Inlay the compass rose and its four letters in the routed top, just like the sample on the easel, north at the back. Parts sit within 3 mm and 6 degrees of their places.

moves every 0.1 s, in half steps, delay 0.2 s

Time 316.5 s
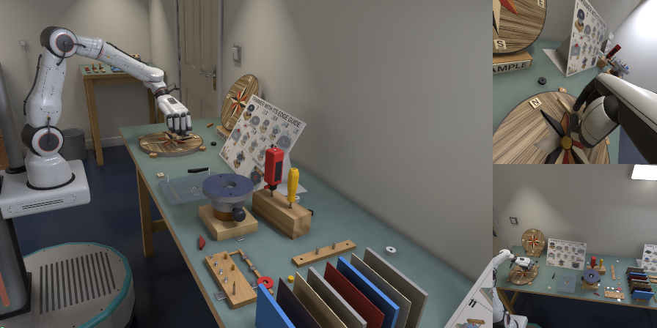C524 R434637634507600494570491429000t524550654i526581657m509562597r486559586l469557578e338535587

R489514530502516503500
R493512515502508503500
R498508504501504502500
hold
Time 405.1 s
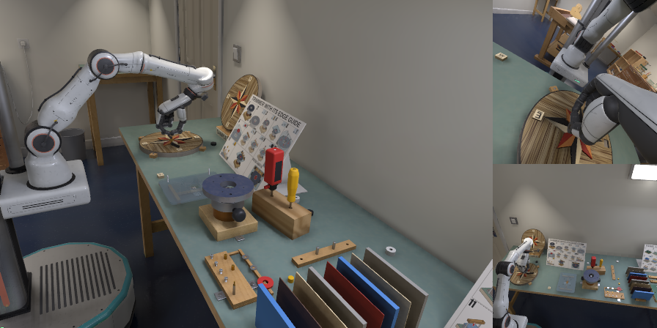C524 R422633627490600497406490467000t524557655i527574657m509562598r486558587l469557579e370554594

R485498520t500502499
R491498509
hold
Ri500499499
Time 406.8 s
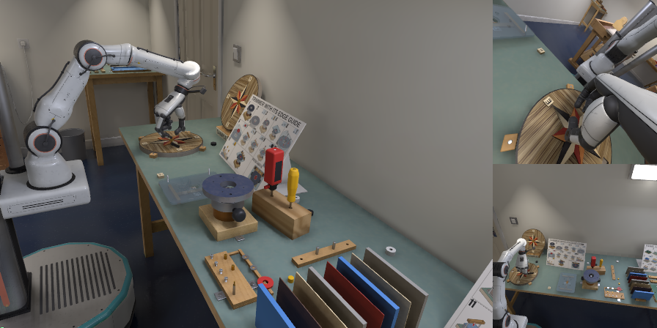C524 R426635625505600506429508430013t524543654i524591657m509562605r486557593l469555584e360546593

R501518492
R498508497
R499502498t500501500
R499500498
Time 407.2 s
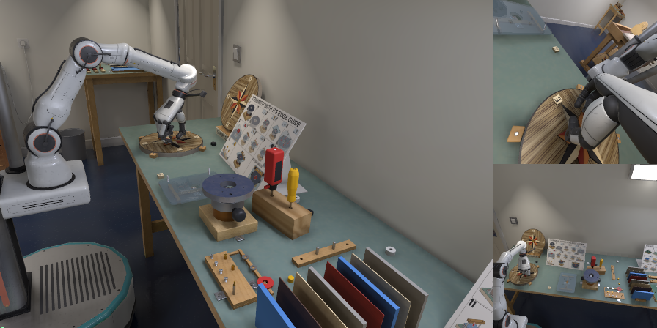C524 R428639623507599510438513423013t524543654i524591657m509562605r486557593l469555584e357544590

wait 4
R499498496
hold
hold
hold
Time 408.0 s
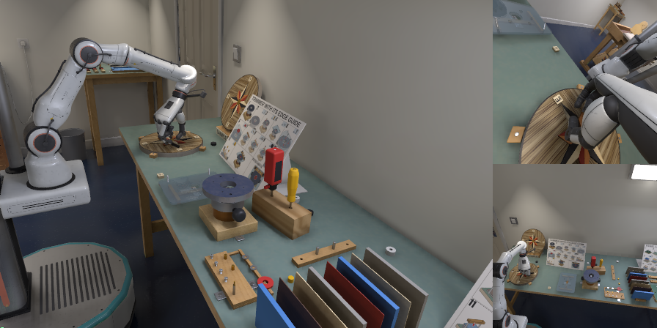C524 R428640623507599510437513423012t524544654i524591657m509562605r486557593l469555584e358544591

hold
R498502501
R500508503
R500510503
R500508503502498499500
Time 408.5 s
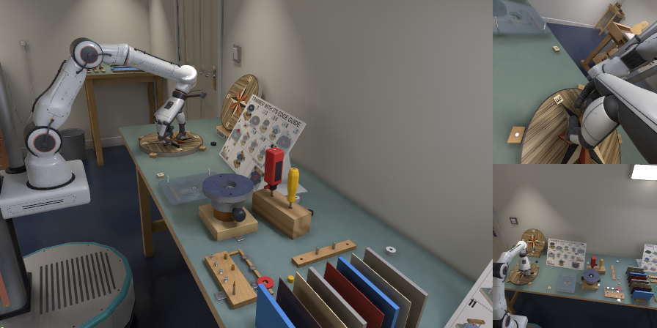C524 R428640623507599510437513423012t524544654i524591657m509562605r486557593l469555584e358544591

R500508503
R502508503
R502506503
R502502503
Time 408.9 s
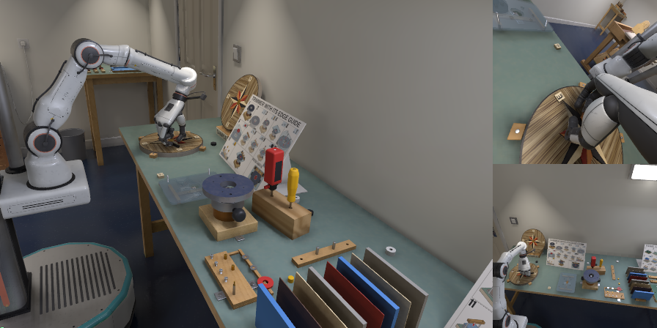C524 R428643624508599511438513423012t524544654i524591657m509562605r486557593l469555584e358545591

R501500504
R499500506
R497500507
R495500506
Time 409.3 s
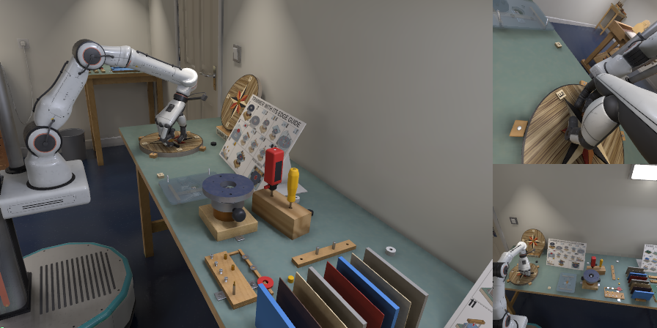C524 R429644626508599511438513423012t524544654i524591657m509562605r486557593l469555584e359545592

R495500506
R495498506
R496498505
R496498505
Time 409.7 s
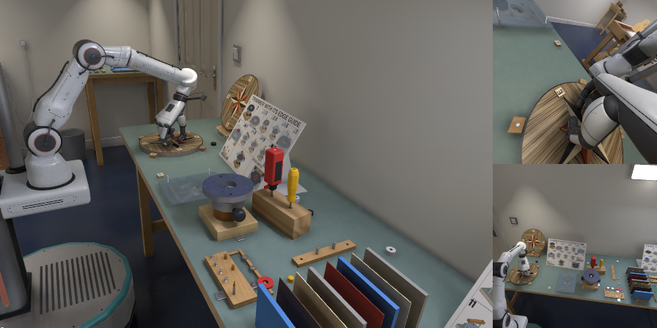C524 R428644627508599511438513423012t524544654i524591657m509562605r486557593l469555584e359546593

R495500506
R493500505
R493498505
R495498503
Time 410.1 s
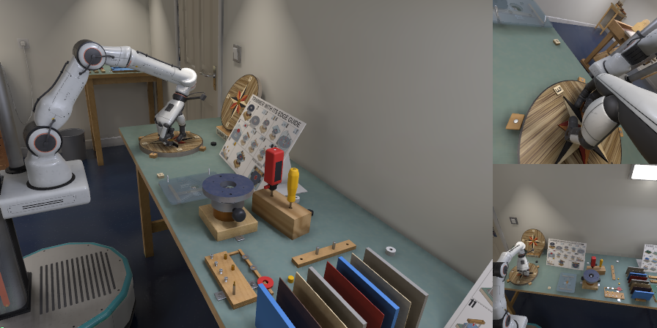C524 R427644629508599511438513423012t524544654i524591657m509562605r486557593l469555584e359546593

R495498503
hold
Ri500499500
hold
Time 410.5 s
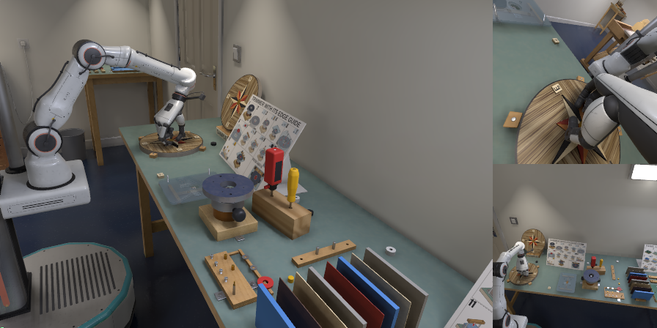C524 R426644630508599511438513423012t524544654i524591657m509562605r486557593l469555584e359546594

hold
Ri500498499
hold
R498498494497500500500
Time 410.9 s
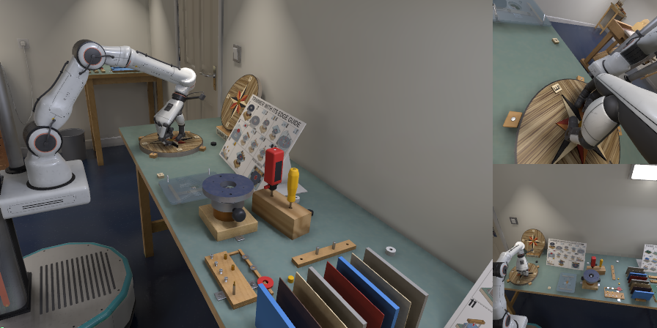C524 R426644630508599511438513423012t524544654i524591657m509562605r486557593l469555584e359546594

R499496491
R499492491500502500500
R501486492i500501500
R506482491
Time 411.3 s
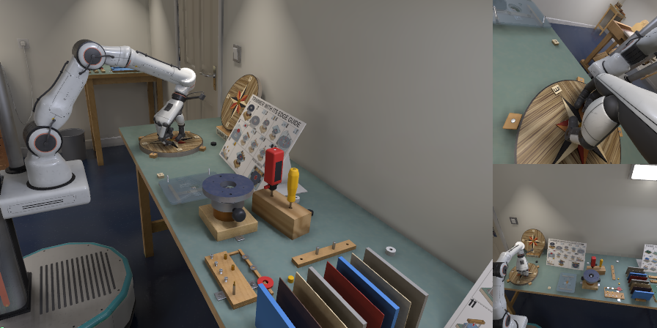C524 R426644629508599510438512423011t524544654i525590656m509562605r486557593l469555584e359546594

R507484493
R504490495
hold
hold
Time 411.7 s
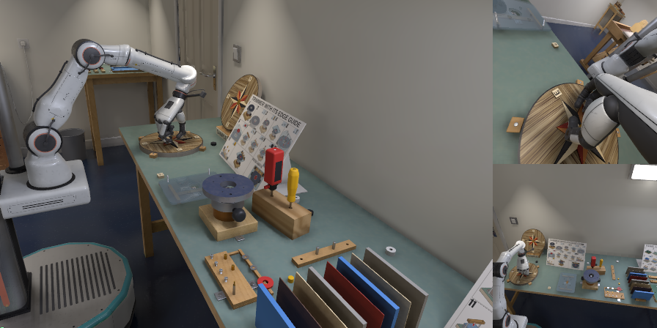C524 R428641628508599510437513423011t524544654i525591656m509562605r486557593l469555584e358545593

R499492498t500497500i499503500
R499486496
R500482483497502500500
R500482468497504500500
R500486448496508501500
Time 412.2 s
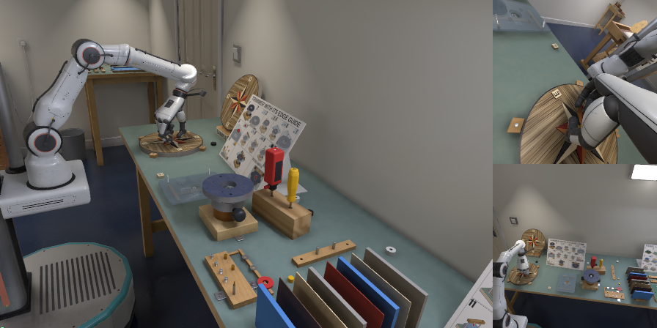C524 R428639628508599510437513423015t524542654i524593656m509562605r486557593l469555584e358545592

R502494430494510502500
R504500412491514501500
R503498400490516502500
R504498390488516504500
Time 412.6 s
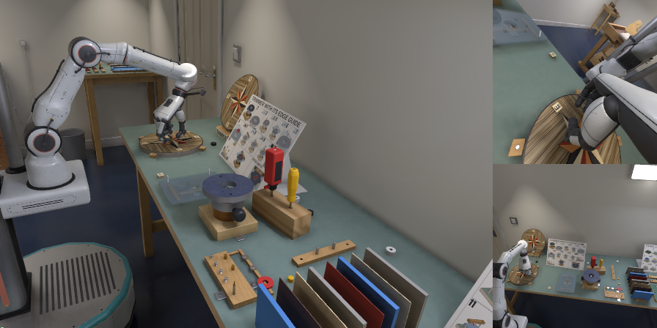C524 R428637617508599506433510426016t524541654i524594656m509562605r486557593l469555584e357543588

R504500387488516504500
R503500386488518504500
R503498386488518504500
R504498390486518505500
